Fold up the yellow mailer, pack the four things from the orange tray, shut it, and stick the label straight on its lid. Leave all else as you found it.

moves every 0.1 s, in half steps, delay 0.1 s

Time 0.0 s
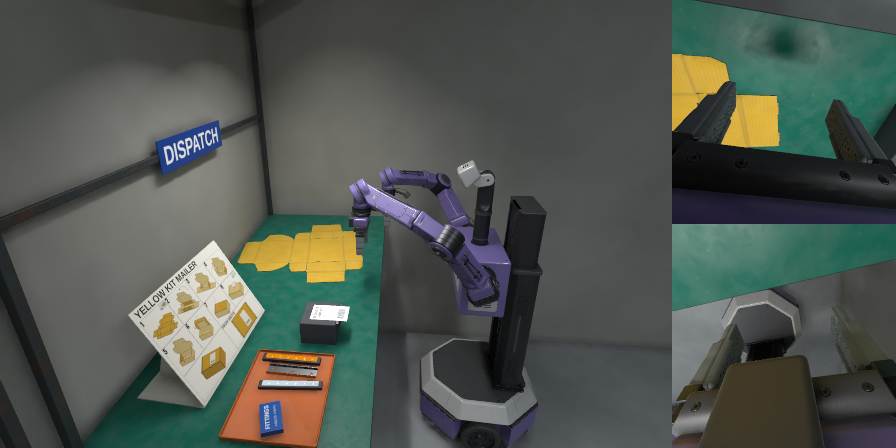C522 R555674683500600500518500598094e625642725 L519657580500600500482500402094e584632537

hold
B500500504
B500500515
B500500530
R499500497 L500500496 B500500545
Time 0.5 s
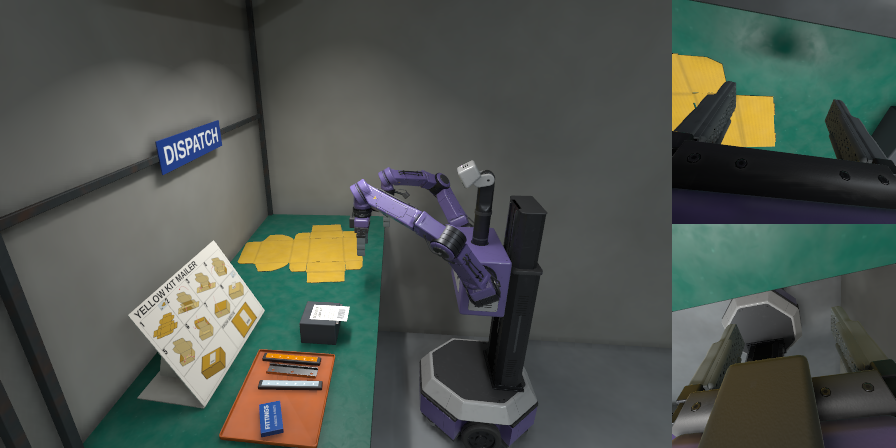C522 R553674680500600500514500599094e620642724 L520657575500600500486500401094e587632534

B500500558
R499500497 B500500568
R499500497 L501500498 B500500574
L501500498 B500500577
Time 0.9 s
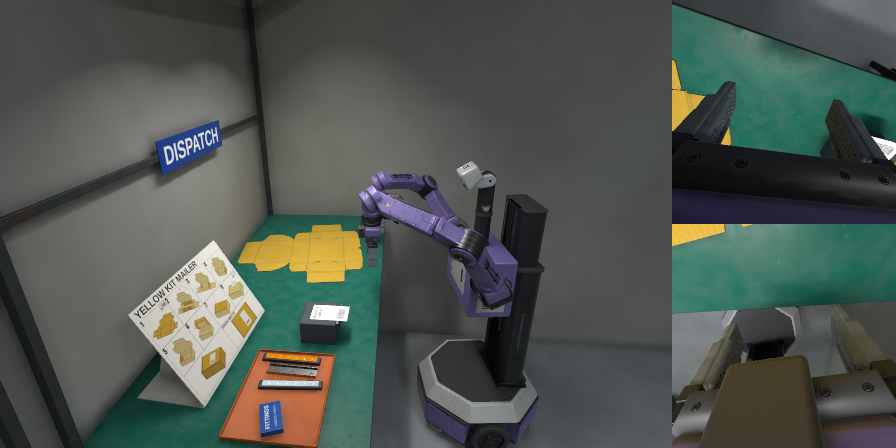C522 R542674660500600500496500600094e600642716 L529657551500600500504500400094e602632523

B500500577
R501498498 B500500573
B500500566
B500500556
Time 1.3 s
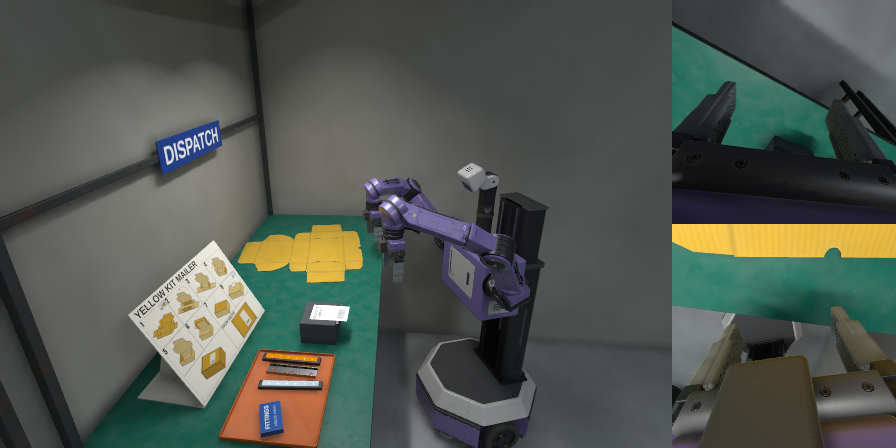C522 R534674636500600500475500597094e580641702 L544657526500600500525500403094e622632515

R501500503 B500500544
B500500530
R500500504 L498500504 B500500515
R500500504
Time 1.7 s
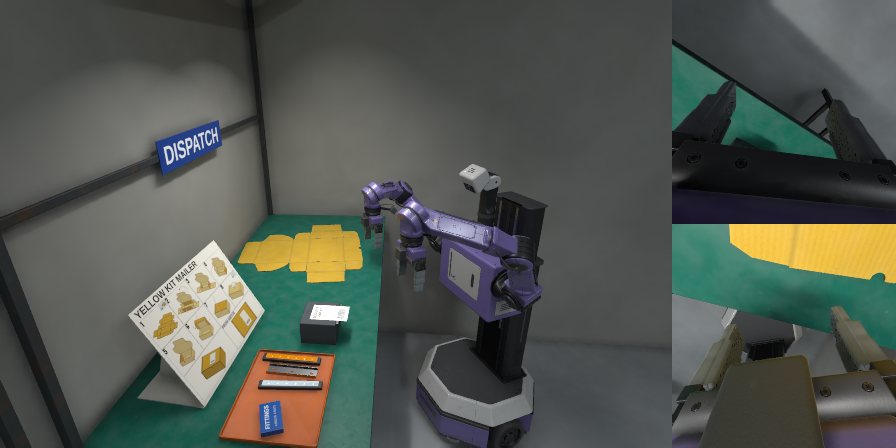C522 R532674624500600500466500594094e572641695 L553657516500600500534500406094e631632512

hold
L499498502
hold
hold
hold
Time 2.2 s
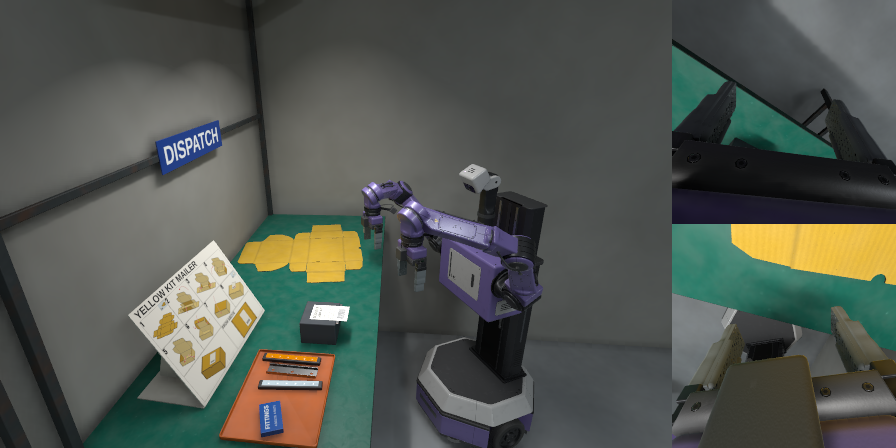C522 R532674625500600500466500594094e572642695 L552657517500600500534500406094e630632512

hold
R500494500 L500494500
R500488500e500488500 L500488500e500488500
R500480500e500478500 L500480500e501478498
R500472500e499470502 L502472501e502470496
R500466500e499466502 L500466500e501464498
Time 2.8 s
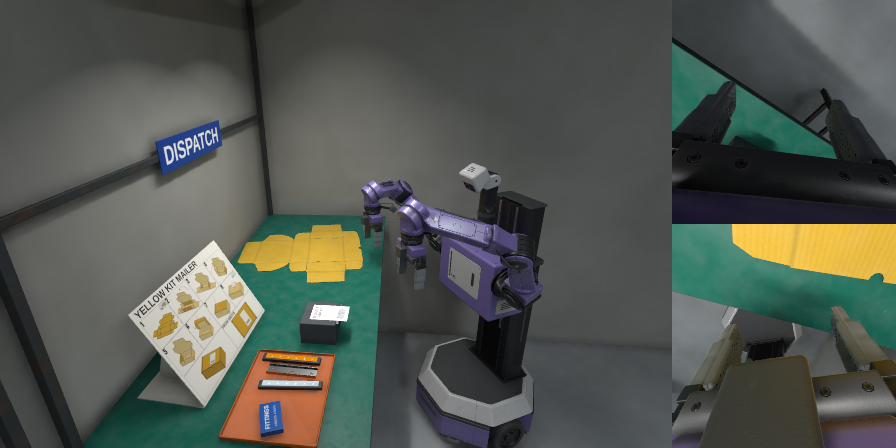C522 R532671625500600500466500594094e572638695 L552654517500600500534500406094e630629512

R500458500e500458500 L500458500e500458500
R500450500e500452500 L500450500e499452502
R502444501e504448497 L500444500e498450504
R502440501e504446497 L500440500e498448508
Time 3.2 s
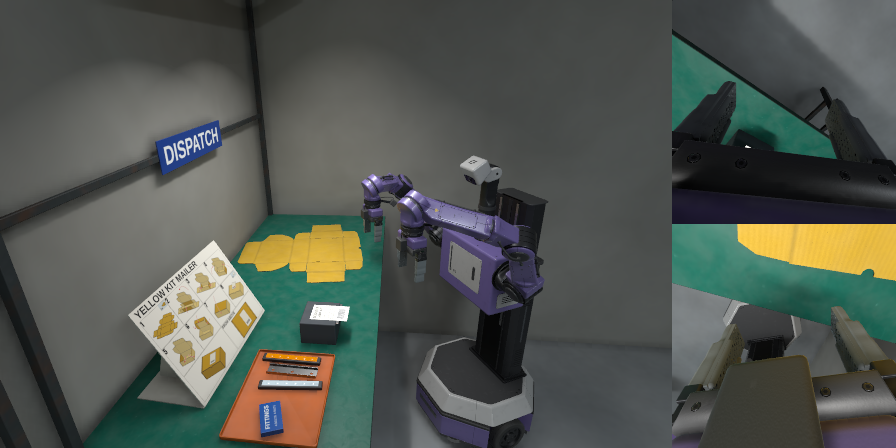C522 R532663625500600500466500594094e572630695 L552646517500600500534500406094e630621513

R500442500e504446497 L500442500e497448505
R500444500e501448498 L500444500e499448502
R500450500e500450500 L500448500e501450498
R500452500e499450502 L500452500e501450498
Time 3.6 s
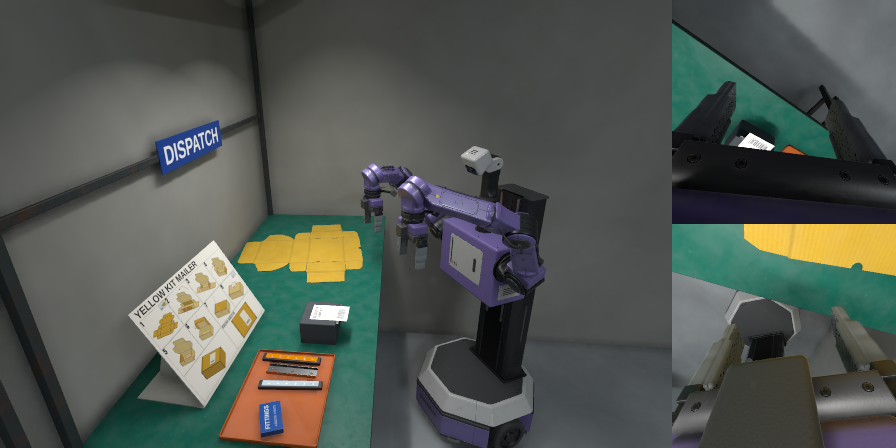C522 R532654625500600500466500594094e572623695 L552637517500600500534500406094e630613514

R500452500e500450500 L500452500e501450498
R500450500e500450500 L500450500e500450500
R500448500e500450500 L500448500e502450501
R500450500e500450500 L502450501e502450501
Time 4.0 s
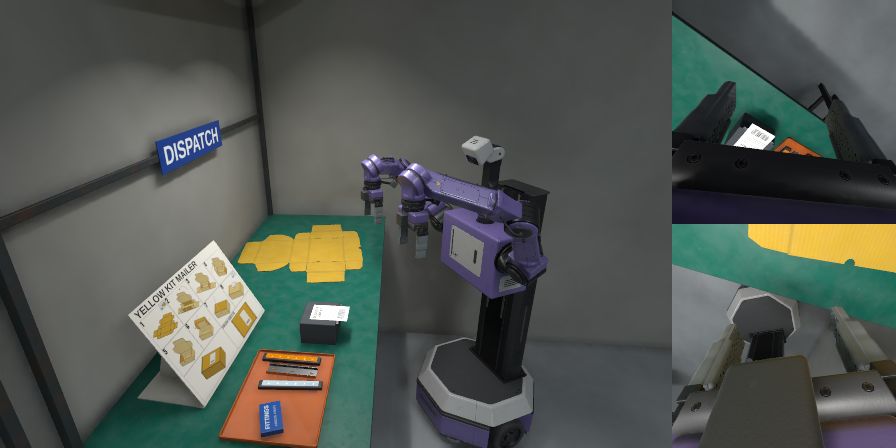C522 R532644625500600500466500594094e572611695 L552627517500600500534500406094e630602513

R500448500e500450500 L500450500e502450501
R500450500e500450500 L500452500e501450498
R500448500e500450500 L500448500e500450500
R500450500e500450500 L500450500e500450500
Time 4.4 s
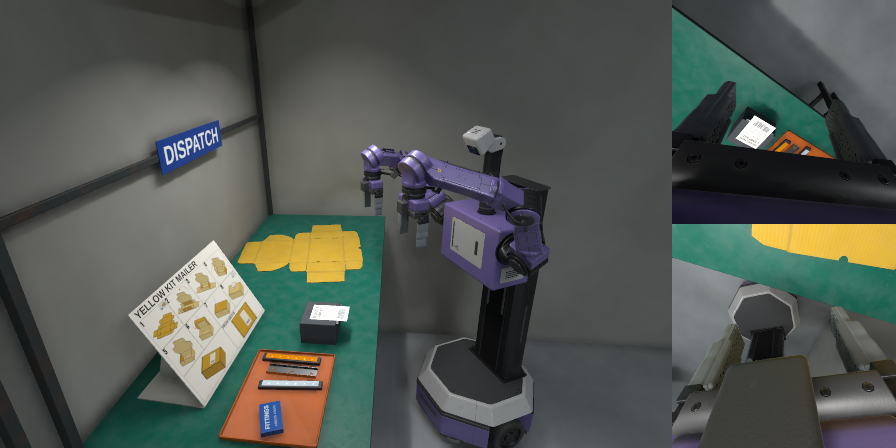C522 R532634625500600500466500594094e572602695 L552618517500600500534500406094e630593513

R500452500e500452500 L501450498e500450500
R500452500e499452502 L500452500e501452498
R500450500e500450500 L500448500e500450500
R502450501e500450500 L500450500e500450500
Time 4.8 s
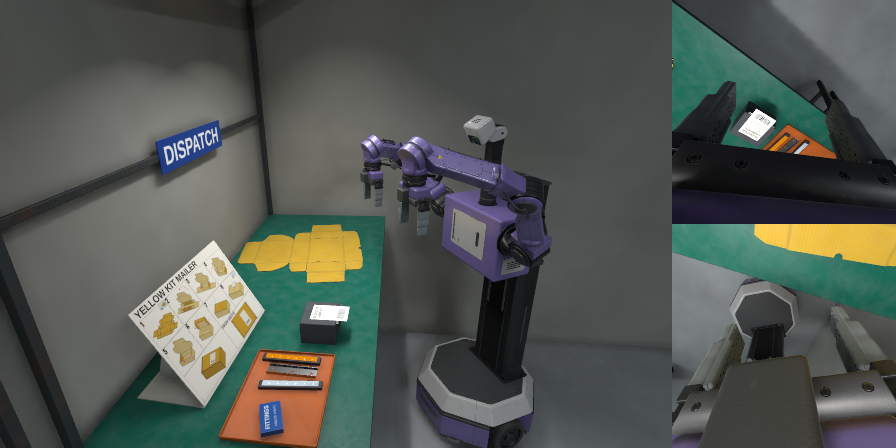C522 R532627625500600500466500594094e572595695 L552610517500600500534500406094e630586513

R502450501e500450500 L500450500e500450500
R502450501e500450500 L502450501e500450500
R500450500e500450500 L502450501e500450500
R500452500e500450500 L500452500e501450498
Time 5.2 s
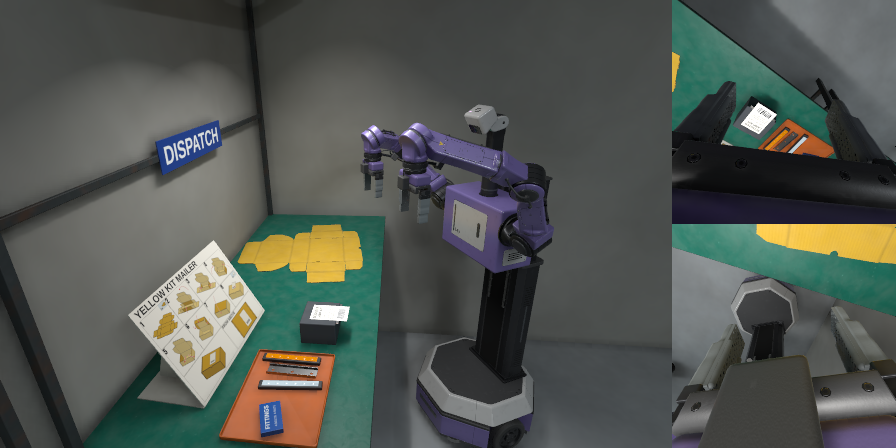C522 R532616625500600500466500594094e572584695 L552599517500600500534500406094e630575514

R500450500e500450500 L500450500e500450500
R500448500e501450498 L500448500e499450502
R500450500e501452498 L500450500e500452500
R500454500e500452500 L500454500e501452498
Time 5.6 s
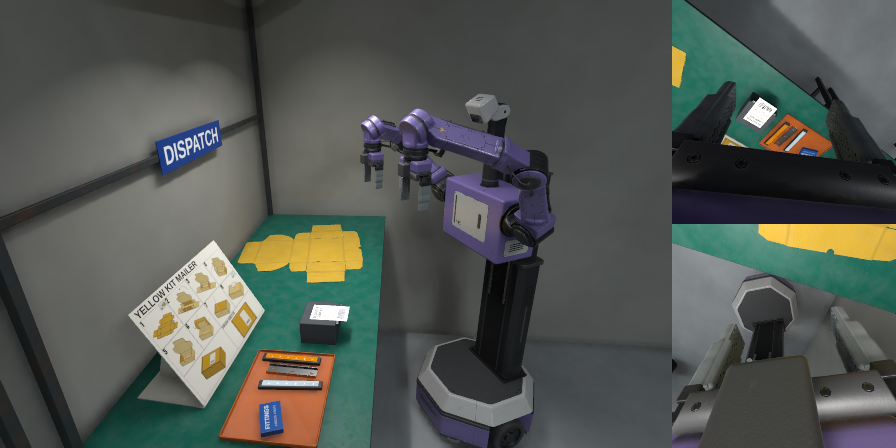C522 R532607625500600500466500594094e572575695 L552590517500600500534500406094e630566514

R500452500e500450500 L500450500e500450500
R500450500e500450500 L500450500e500450500
R500450500e500450500 L500450500e500450500
R500450500e500450500 L502450501e500450500
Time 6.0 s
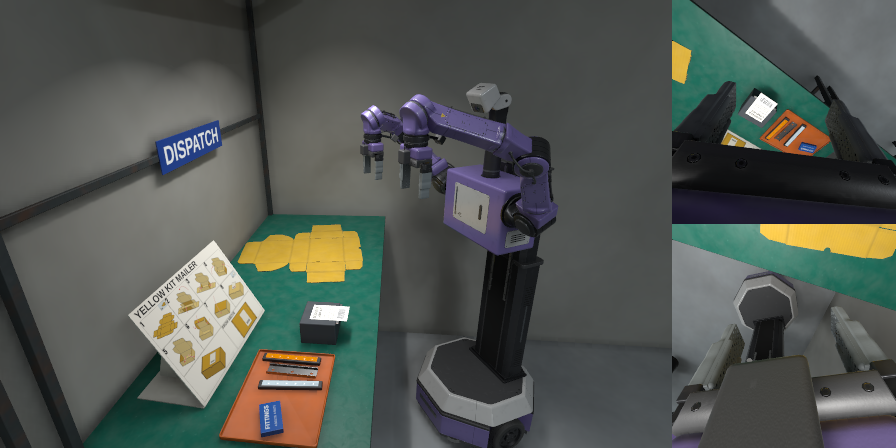C522 R532598625500600500466500594094e572566695 L552581517500600500534500406094e630557514

R500450500e500450500 L500450500e500450500
R500450500e500450500 L500450500e500450500
R500450500e500452500 L500452500e500450500
R500452500e500452500 L500452500e501452498
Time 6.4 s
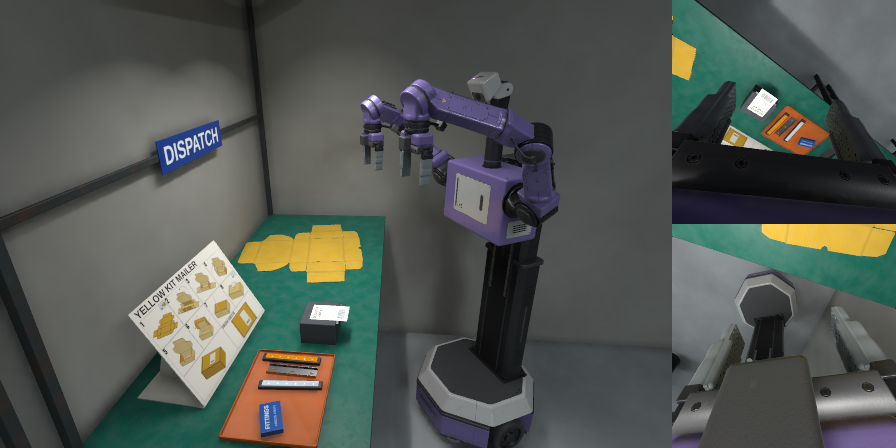C522 R532589625500600500466500594094e572557695 L552572517500600500534500406094e630547514

R500452500e499452502 L500452500e501452498
R502454501e499452502 L500452500e502452496
R500456500e496454503 L500456500e503452495
R500462500e496458503 L501464498e504454493
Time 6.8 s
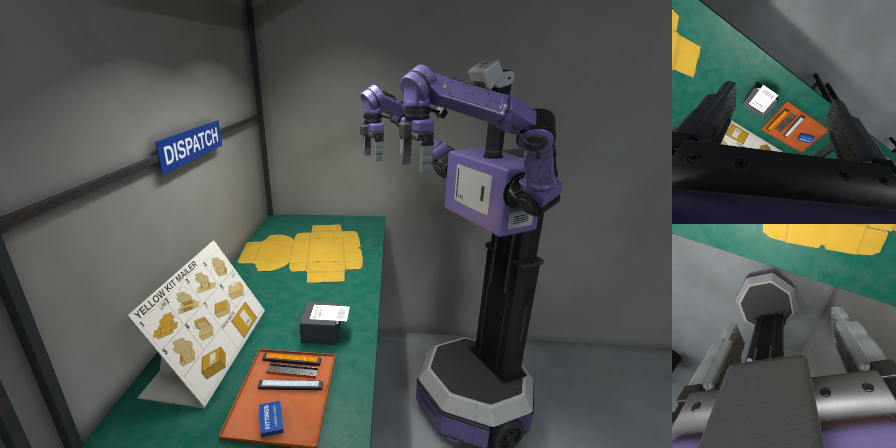C522 R532582625500600500466500594094e572550695 L552565517500600500534500406094e630541513

R500470500e496466503 L500472500e503464495
R501480498e499476502 L500480500e501476498
R501488498 L500486500e500488500
hold
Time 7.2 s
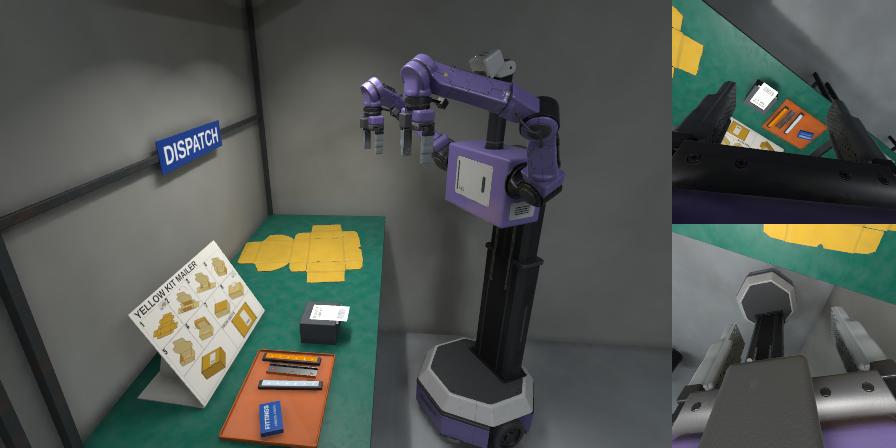C522 R532576625500600500466500594094e572543695 L552559517500600500534500406094e630533512

hold
hold
B502500498
B510500489
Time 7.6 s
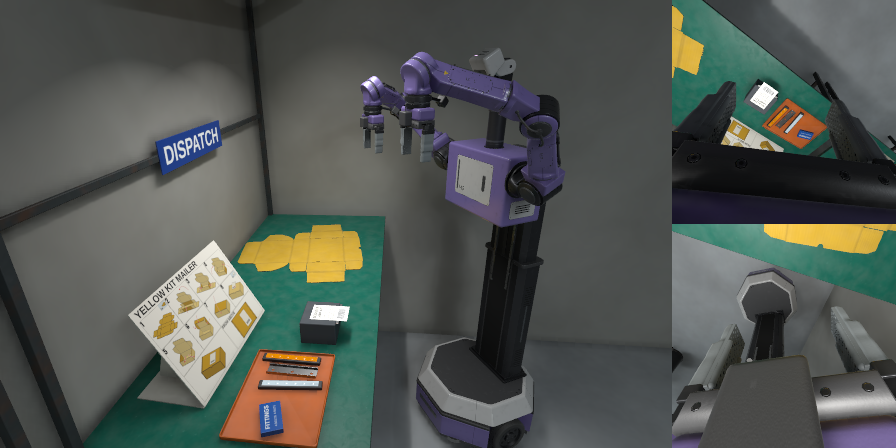C522 R532575625500600500466500594094e572543695 L552558517500600500534500406094e630533512

B522500475
R493502501 L493502501 B536499459
R487504502 L483504502 B548498446
B558497435
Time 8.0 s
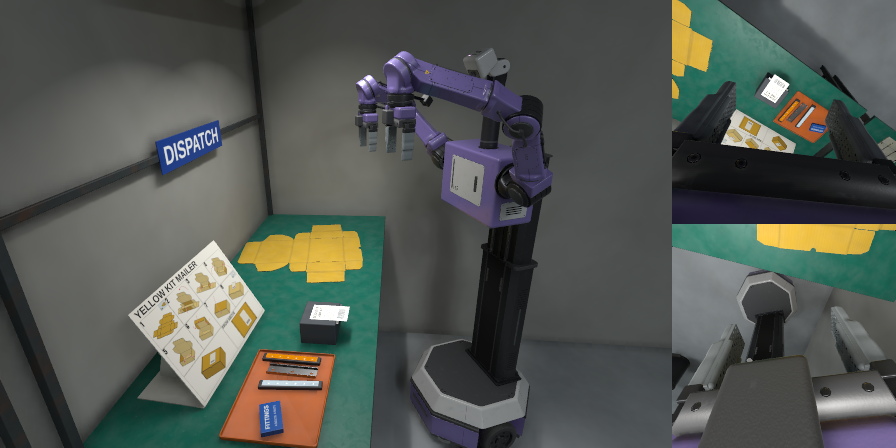C522 R525574631499600500474500597094e570543698 L537558522499600500526500403094e617533511

L488502505 B564496429
R497500505 B566495426
B566495426
B563496431
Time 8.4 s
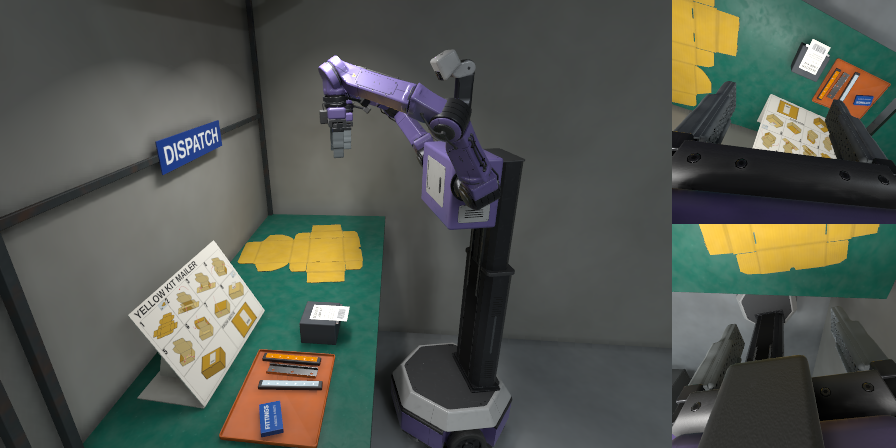C522 R505575651500600500494500600094e564543706 L493558542500600500506500400094e573533515

B557497439
B548497448
B537498459
R508496498 B523499475
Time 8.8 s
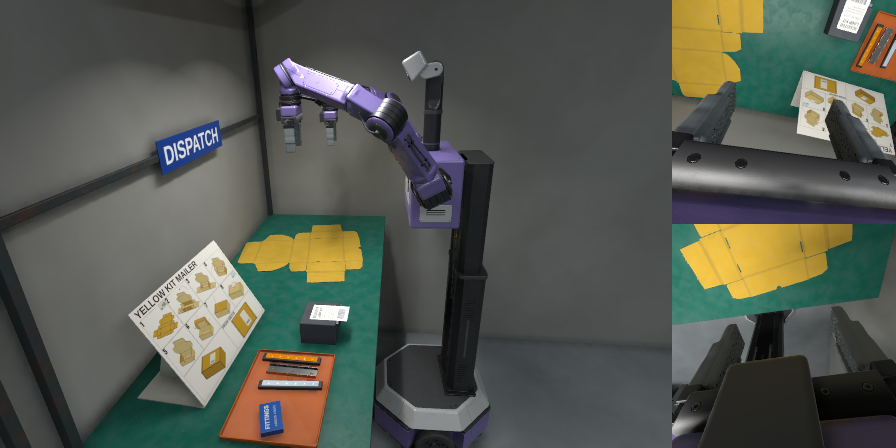C522 R491575672500600500513500599094e560543717 L460559567501600500487500401094e528533527

R509496496 L512494495
hold
L512496491
hold
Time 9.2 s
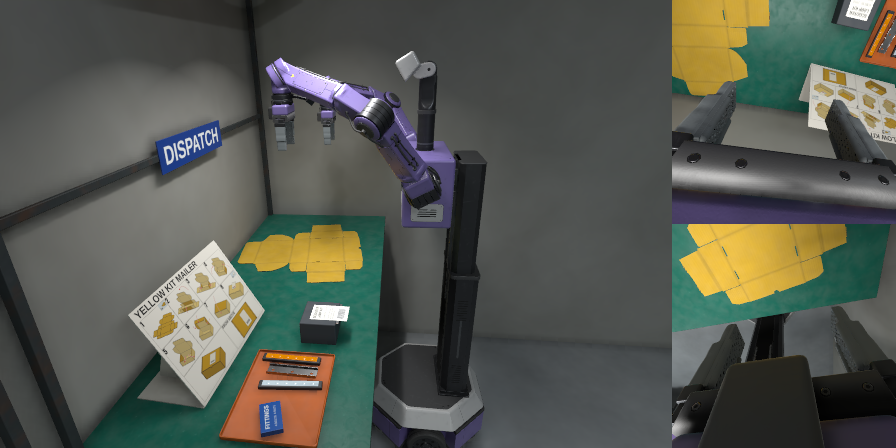C522 R491575673500600500514500599094e559543717 L459558568500600500486500401094e525533528

hold
hold
hold
hold
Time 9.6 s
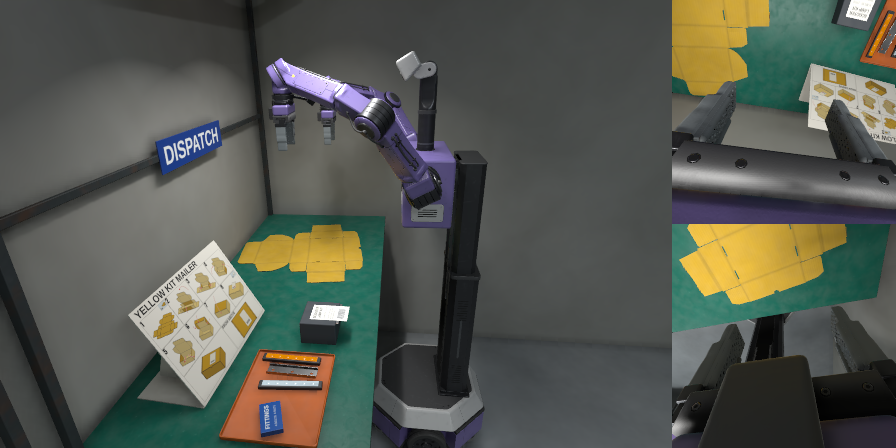C522 R490575674500600500514500599094e559543717 L458558569500600500486500401094e525533528

L505498496
hold
hold
R496508503500500500460 L497508505500502500490
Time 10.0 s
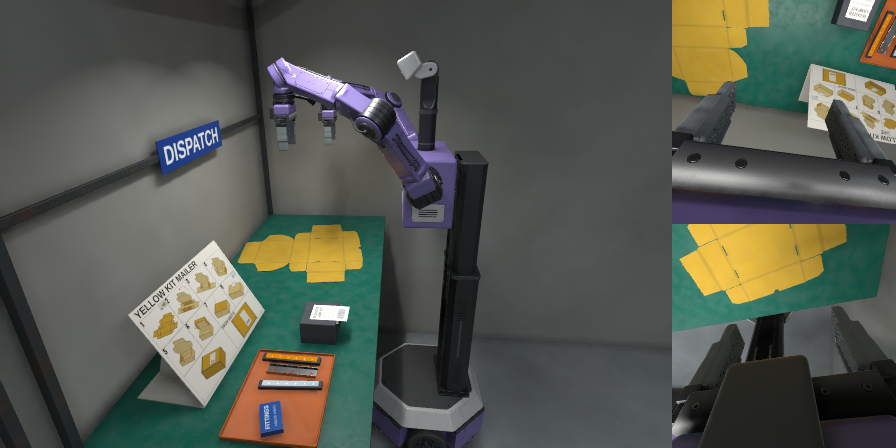C522 R491575673500600500514500599094e559543717 L458558568500600500486500401094e525533528

R485544503500498500460 L497542521500514500500
R474586506500496500460 L500582538500526500500
R461616508500496500460e465552526 L496610553500534500500e469534474
R458624511500496500464e462556527 L493618558500536500500e463538480
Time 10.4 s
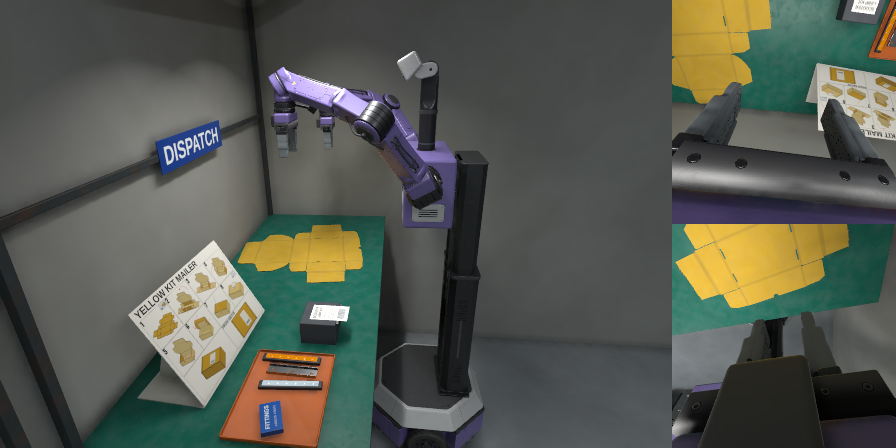C522 R487587674500600500512500599014e556548720 L458570574500600500473500404084e523536525

R456626510500496500500e462556523 L493620558500538500500e459540487
R460624510500494500500e465554518 L496618557500538500500e459540496
R461624508499494502500 L499618556502538501500e456544501
R461622508499494502500 L499616556502536501500e454546509
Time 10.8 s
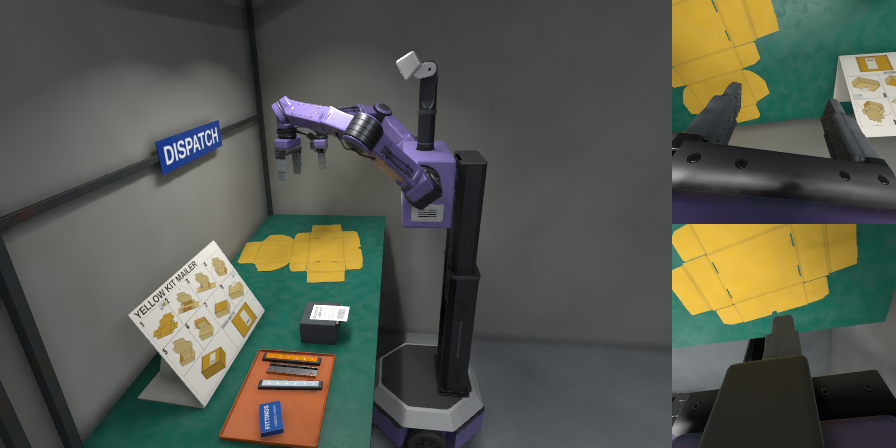C522 R480610676501600500509500600000e549558723 L457592584500600499451500413084e515544524

R458624509499496502500 L498618558502536501500e454548514
R458624511499496502500 L496618557500536500500
R458626511499496502500 L496620557501538498500
R460624510499494502500 L496618557500538500500
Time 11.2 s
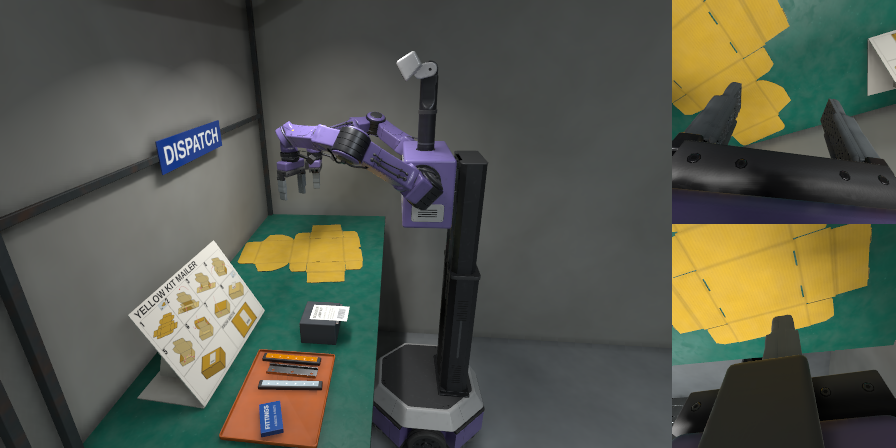C522 R473630677501600500507500600000e543565723 L457611593500600499435500424084e509550526

R460624510e460556490 L498618558502538501500e456560535
R460624510499494502500e459560487 L496618557502538501500e458564539
R458624509e459562482 L496620557502536501500e459570541
R457624508501494503500e459562475 L496620557502536501500e464568549
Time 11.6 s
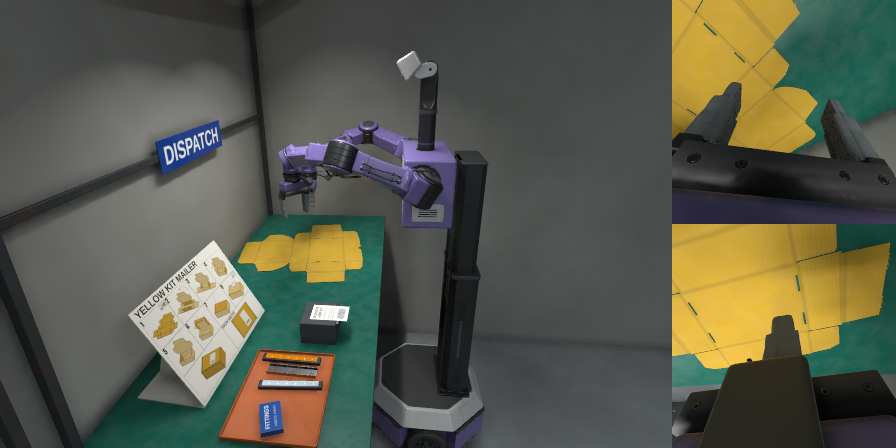C522 R465655679501600500503500600000e534577720 L456635605501600499417500444084e499563535

R458624509501496503500e459564471 L496618557502536501500e469572549
R458624509501496503500e461568467 L496618557502538501500e474574556
R458622509499496502500e462572461 L496618557502538501500e479576559
R461618508499496502500e464572458 L496620557500538500500e486580563
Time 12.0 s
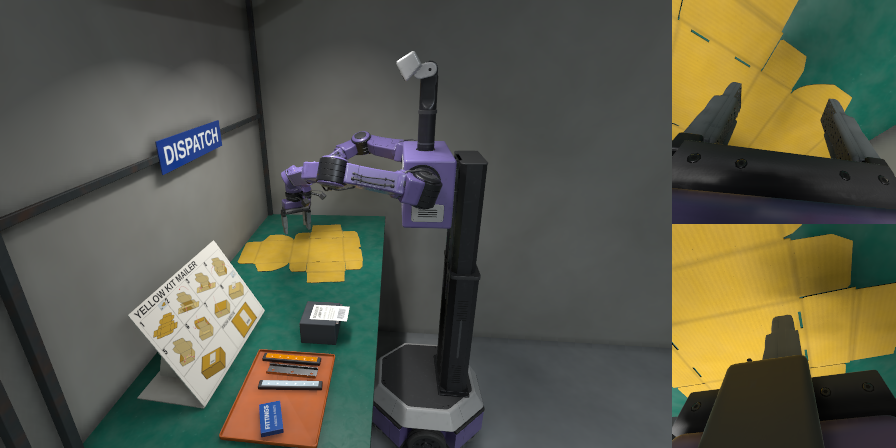C522 R458678681501600500500500600000e526589714 L456657616501600500406501466084e494577546

R473596508e475558466 L496620557499536502500e491586566
R486568504501498503500e486538476 L496618557501536503500
R495540502e493522487 L496618557501536503500
R500524500e498514495 L498612554502534501500
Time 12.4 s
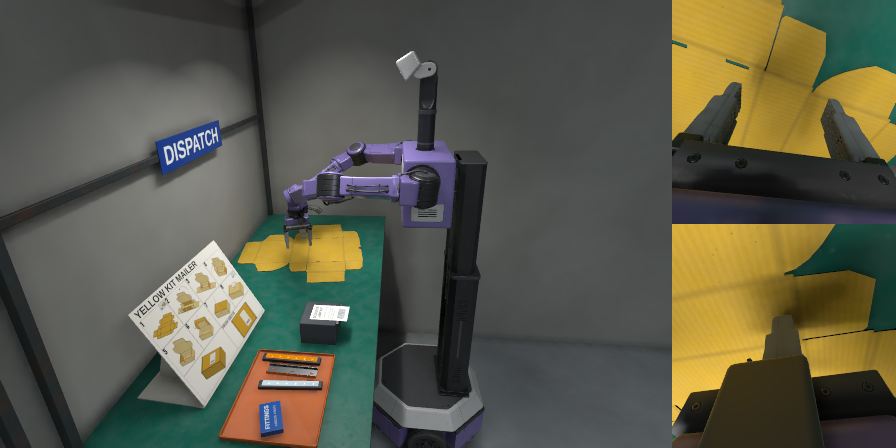C522 R454692682501600500499500600000e523598709 L455678626501600500401501488084e493593558

L499592536502524501500
R500504500 L498566517
L496542503
L497526501499500502500
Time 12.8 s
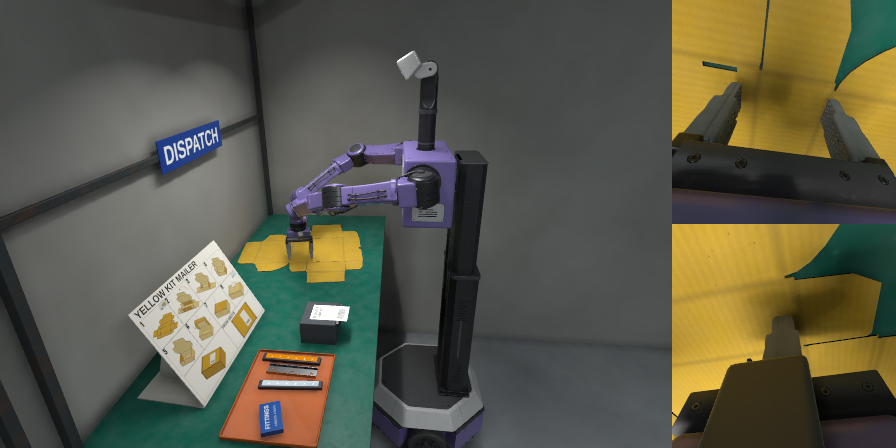C522 R454693682500600500499500600000e523598709 L455692631501600500400501499084e496603566

L498514499
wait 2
R501506498 L498506499
R500508496 L497506496
R501508489 L497508489
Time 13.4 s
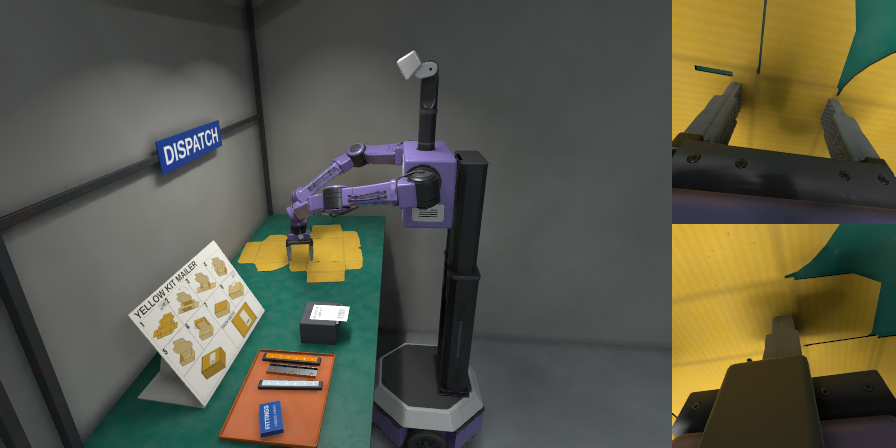C522 R454693682500600500499500600000e523598709 L455693631500600500400500499084e496604567

R502508480498502499500 L496508482500502500500
R505508466498504499500 L493508467500504500500
R505508453500506500500 L492508452500506500500
R506508439500508500500 L491508438500508500500
